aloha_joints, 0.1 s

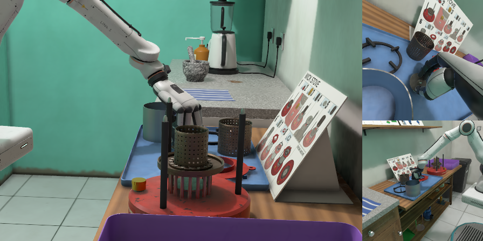R joints -28 26 105 -63 40 79, 660 219 37, 0 0 -100, 94 -35 0, 30, tips 21 41 177, 34 92 178, 9 92 178, -14 57 94, -31 55 85. Torso joints 446. Camera 901 -1369 492, -15 96 -24, 99 16 3
[-0.482, 0.455, 1.828, -1.101, 0.694, 1.378, 0.22, 0.021, 0.041, 0.177, 0.034, 0.092, 0.178, 0.009, 0.092, 0.178, -0.014, 0.057, 0.094, -0.031, 0.055, 0.085, 0.446]

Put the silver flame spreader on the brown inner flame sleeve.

[-0.483, 0.458, 1.829, -1.105, 0.691, 1.386, 0.22, 0.022, 0.041, 0.177, 0.033, 0.092, 0.178, 0.009, 0.092, 0.177, -0.014, 0.057, 0.095, -0.030, 0.056, 0.085, 0.446]
